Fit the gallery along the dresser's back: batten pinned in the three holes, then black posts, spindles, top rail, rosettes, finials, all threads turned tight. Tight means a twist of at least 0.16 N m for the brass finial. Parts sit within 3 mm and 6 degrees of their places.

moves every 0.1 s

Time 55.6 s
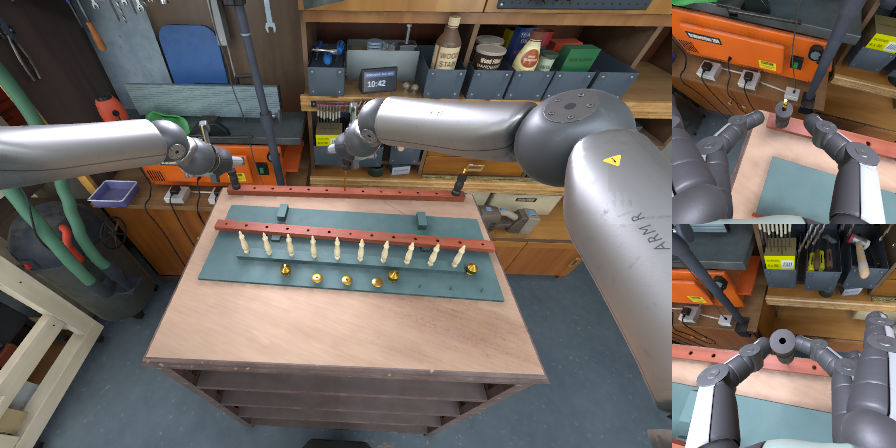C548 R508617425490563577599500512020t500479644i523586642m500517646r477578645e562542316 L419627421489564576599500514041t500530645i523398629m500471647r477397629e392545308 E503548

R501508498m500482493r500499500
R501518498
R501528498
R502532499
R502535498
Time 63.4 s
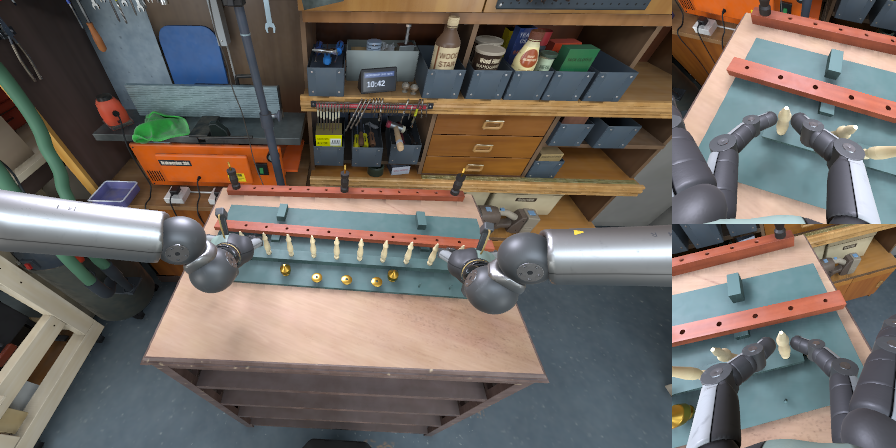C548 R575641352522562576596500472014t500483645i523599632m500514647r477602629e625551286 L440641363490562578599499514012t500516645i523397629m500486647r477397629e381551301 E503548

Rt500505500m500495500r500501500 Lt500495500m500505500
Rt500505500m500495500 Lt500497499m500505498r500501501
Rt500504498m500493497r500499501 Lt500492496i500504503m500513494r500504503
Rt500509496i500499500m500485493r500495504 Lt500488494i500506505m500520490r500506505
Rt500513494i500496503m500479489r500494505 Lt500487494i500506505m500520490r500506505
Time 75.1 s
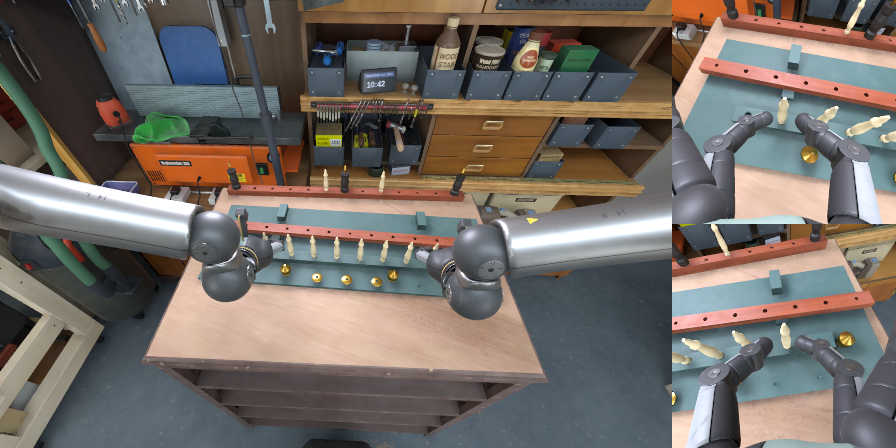C548 R559634347514562577598500482023t500479645i523603629m500519646r477603629e612550298 L455635356498562579600499504023t500521645i523397629m500481646r477398629e391551309 E503548

R502509503 L499509504
hold
hold
hold
hold
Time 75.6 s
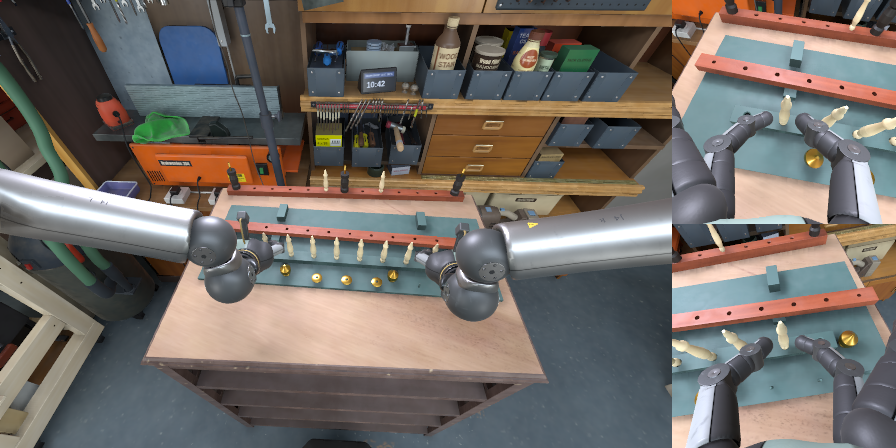C548 R559637348514562577598500482023t500479645i523603629m500519646r477603629e613551297 L454638357497562579600500504023t500521645i523397629m500481646r477398629e390551308 E503548

hold
L501499499
R499499499 L501498499
hold
hold
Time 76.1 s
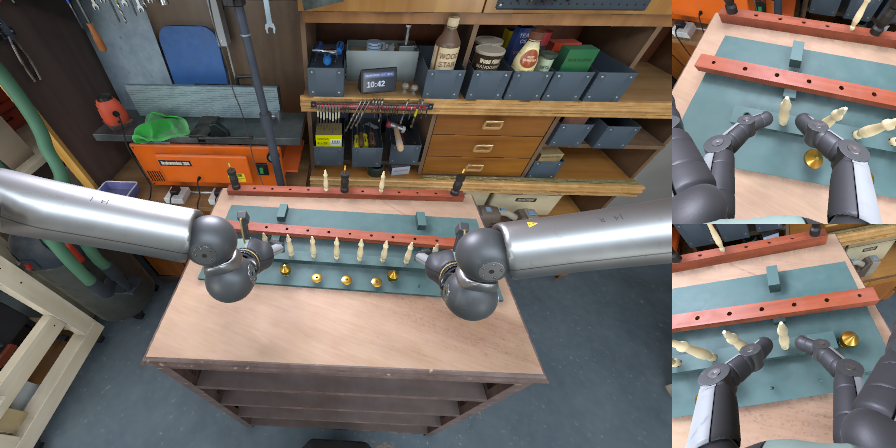C548 R559637348514562577598500482023t500479645i523603629m500519646r477603629e613551297 L454638357497562579600500504023t500521645i523397629m500481646r477398629e391551308 E503548

L501499498
hold
R500501501 L501501501
R501505506 L500504506
R501507508 L500507509
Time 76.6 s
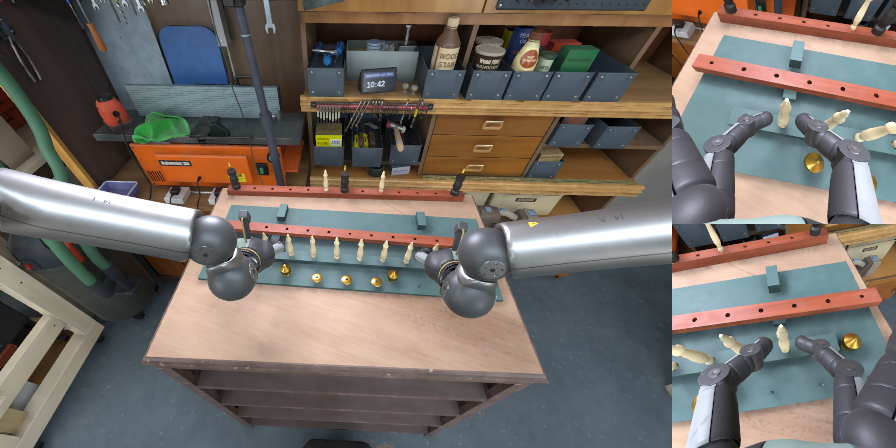C548 R560638350514562577598500482023t500479645i523603629m500519646r477603629e614551297 L455639358497562579600500504023t500521645i523397629m500481646r477398629e391551309 E503548

R501508508 L500507510
R500505506 L500505507
R500502502 L501502502
hold
L500499498
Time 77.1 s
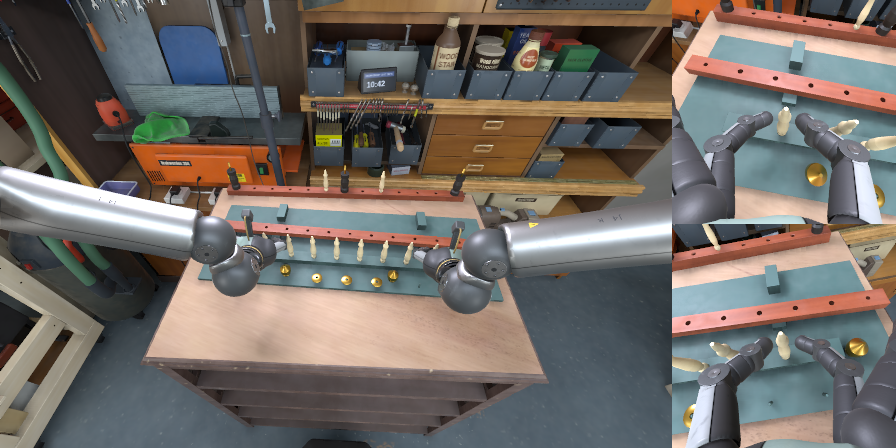C548 R560641353514562577598500482023t500479645i523603629m500519646r477603629e614550296 L455642362497562579600500504023t500521645i523397629m500481646r477398629e391551309 E503548

hold
hold
Rt500504500m500497500 Lt500496500m500503500
Rt500505500m500495500 Lt500495500m500505500
Rt500505500 Lt500494500
Rt500505500m500495500 Lt500495500m500505500
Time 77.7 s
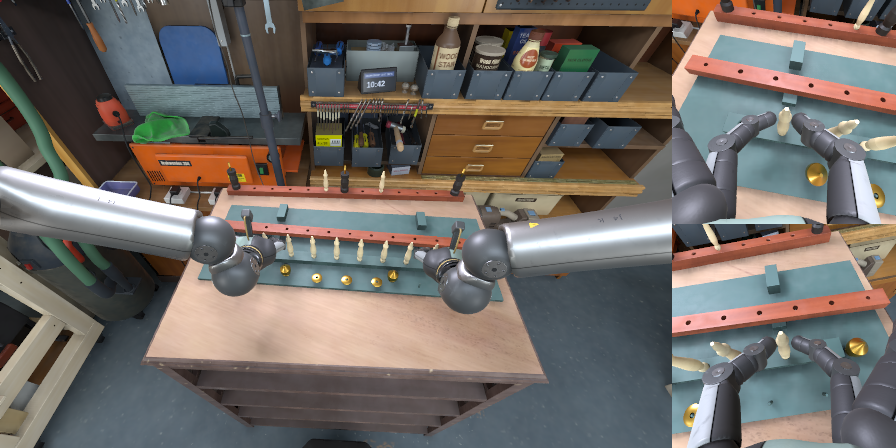C548 R560641353514562577598500482014t500483645i523603629m500515646r477603629e614550296 L455641362497562579600500504014t500517645i523397629m500485646r477398629e391550309 E503548

Rt500505500m500495500 Lt500495500m500505500
Rt500505500m500495500 Lt500495500m500505500
Rt500503499m500496499 Lt500497499m500504499
Rt500507497i500496504m500488495r500496504 Lt500493496i500504504m500512494r500504504
Rt500512494i500494505m500481490r500494505 Lt500488494i500506505m500519490r500506505
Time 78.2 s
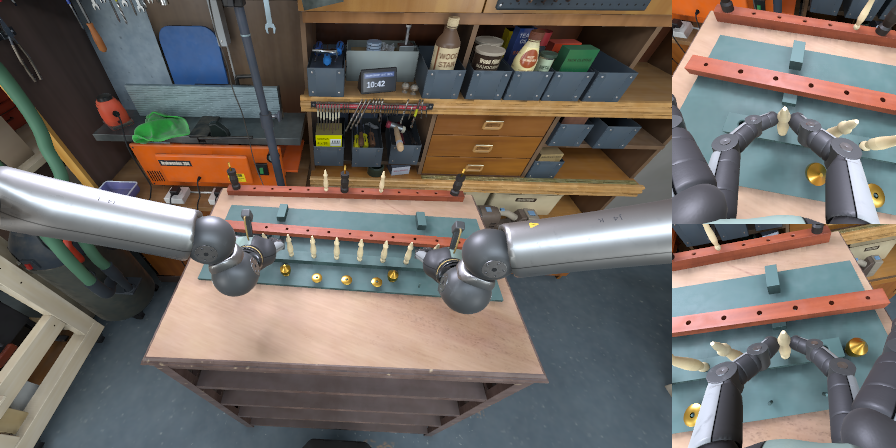C548 R560641353514562577598500482008t500486645i523601630m500512647r477601630e614550296 L455641362497562579600500504008t500514645i523399631m500488646r477399631e391550309 E503548

Rt500513494i500494505m500479490r500494505 Lt500487494i500506505m500520490r500506505
R499493499t500514494i500494505m500479490r500494505 L500495499t500487494i500506505r500506505
R499484499i500494505r500494505 L500487499i500506505m500520491r500506505
R496476504i500493505r500494505 L501478502i500507505r500507505
R491473514500499500500r500494504 L503472507
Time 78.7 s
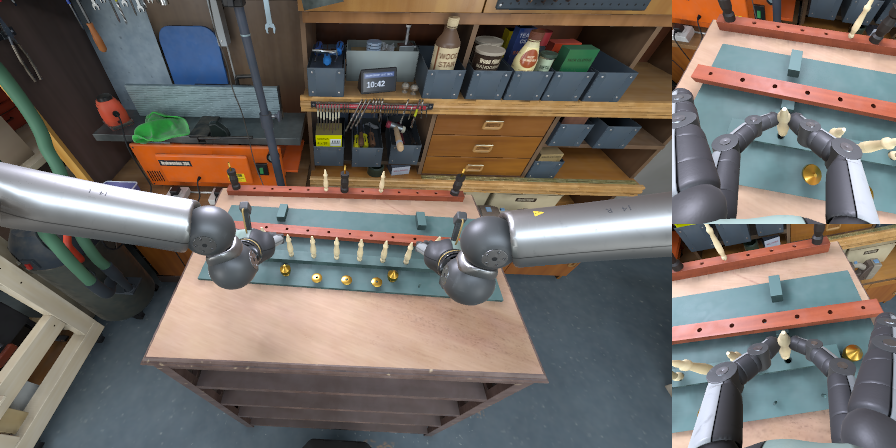C548 R559634355514562577598500482007t500487645i523591639m500512646r477592638e614549296 L455635363498562579600500503007t500513644i523409639m500488646r477409639e390549308 E503548

R484478527500497500500 L507476519500501500500
R477491539500496500500i500495503r500497502 L513488535500502500500i500504503r500504503
R472498547500495500500i500495503r500496502 L517497545500502500500i500505503r500505503
R471501549500495500500 L518501548500503500500i500504502r500503502
R471500549501495500500i500496502r500497502 L517501547500503500500i500501500r500500499
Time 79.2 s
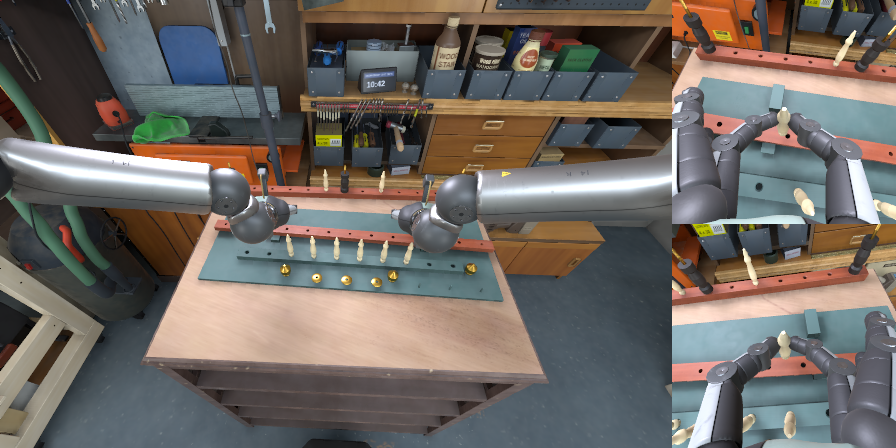C548 R547630375509562578599500489007t500487645i523585642m500512646r477586642e605546302 L462631381500562578600500500007t500513644i523415642m500488646r477415642e396546311 E503548

R471500547501494500500r500496502 L517500544501503500500i500502501r500501500
R471500546500494500500 L517499544501503499500i500504502r500502501
R472500545500494501500i500497501r500498501 L516500544r500505502
R471500548501494501500r500498501 L517500546501503500500
R472501548501495500500i500497501r500498501 L517501545t500488495i500502501m500520490r500504502
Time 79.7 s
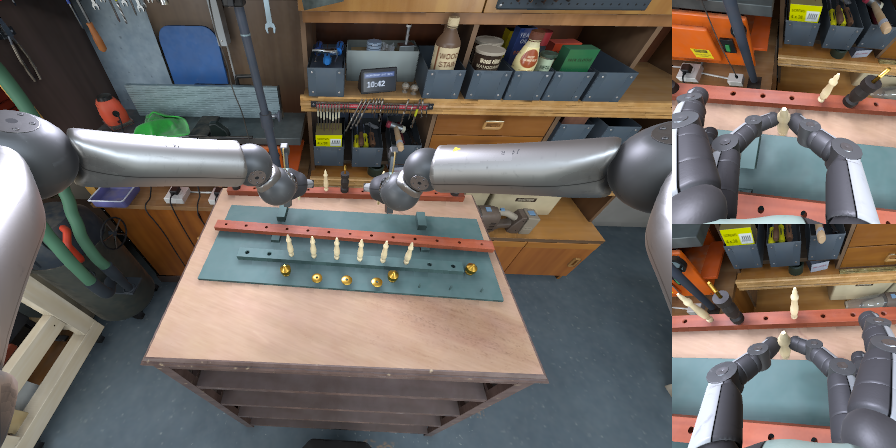C548 R530631405500562578600500500007t500487645i523580644m500512646r477582644e590548311 L472632409504562579600500495007t500513644i523419644m500488646r477419644e410548318 E503548

R474503547500495500500i500497501 L515504543500502500500i500502501r500504502
R479508545500496500500 L512509539500502500500
R487511536501497500500 L507511529
R494512523 L503511518501501500500
R500508511 L501507508
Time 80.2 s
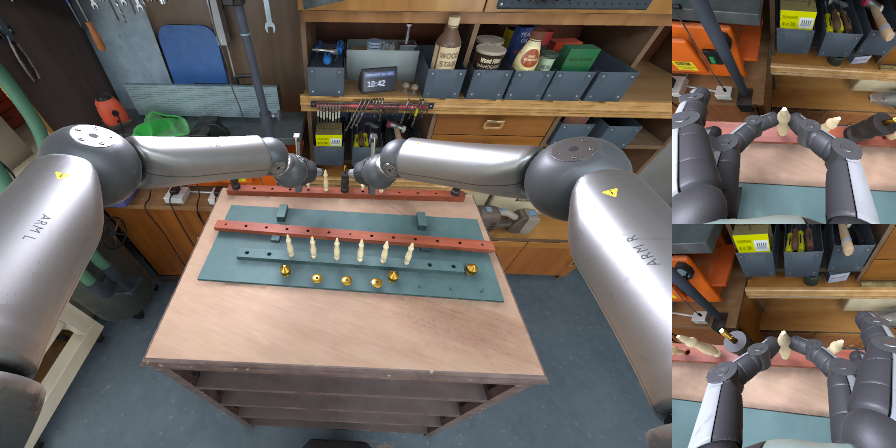C548 R522636424496562578600500505007t500487645i523578645m500512646r477580644e571556315 L476637426506562578600500493007t500513644i523420645m500488646r477423645e424555321 E503548

R502503502 L500502501
hold
R501500498 L500499498
hold
hold
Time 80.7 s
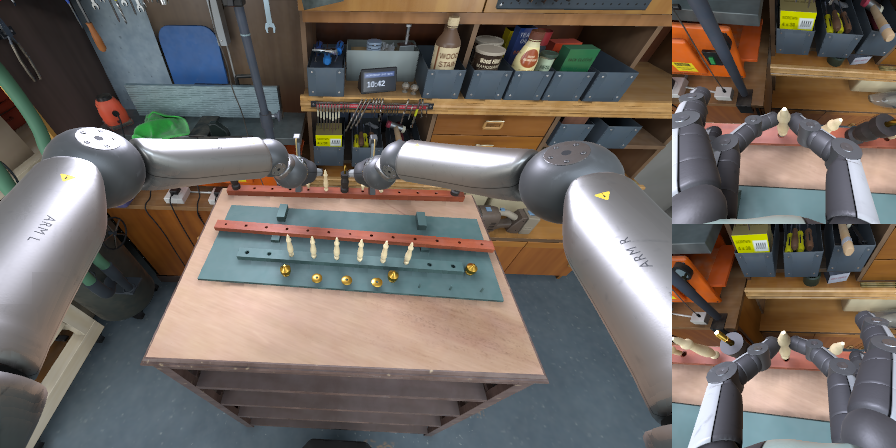C548 R523637425496562578600500505007t500487645i523578645m500512646r477580644e570557316 L476638426506561579600500493007t500513644i523420645m500488646r477423645e425556322 E503548

hold
R499501498501500499500 L501502499500500502500
R498504498501500497500 L501504499501500503500
R499506498 L501506499
R500505499 L500506499500500501500
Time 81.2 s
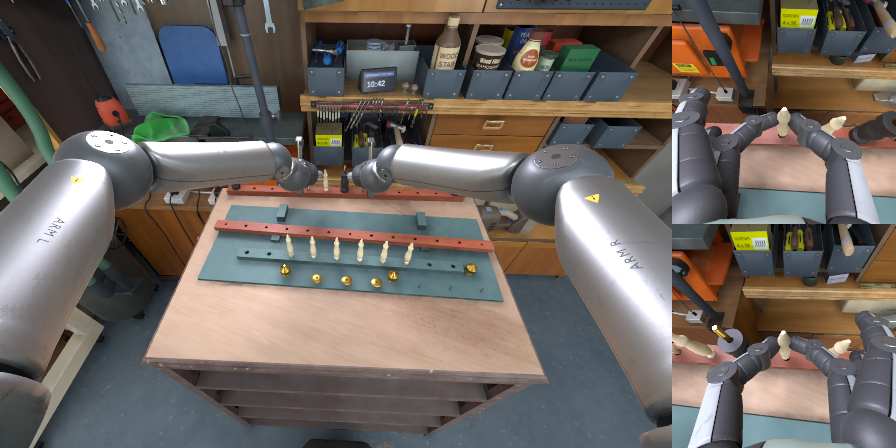C548 R522639425497561579600497505007t500487645i523578645m500512646r477580644e568558316 L476640427504561579600502493007t500513644i523420645m500488646r477423645e427557322 E503548

R501505499 L500505499
R500505498 L500505498
R501505497500500500500 L500505498
R501505498
hold
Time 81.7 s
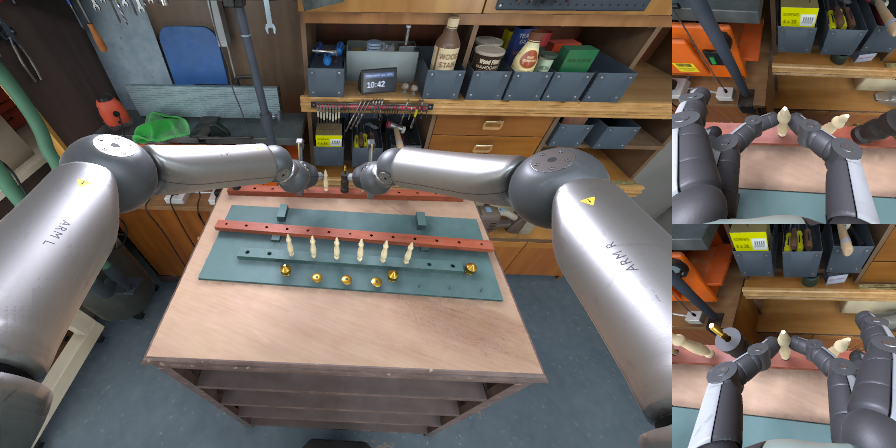C548 R522640426498561580600497505007t500487645i523578645m500512646r477580644e568559317 L476641428504561579600503493007t500513644i523420645m500488646r477423645e428558323 E503548

hold
R500501499t500510496m500484493r500499500 L500501499t500491496i500501500m500516493
R500498498t500503499m500494498 L500499498t500497499m500506498
R500495498t500499500m500501500r500501500 L500495499t500501500i500499500m500499500
R500490499r500501500 L500490499i500499500
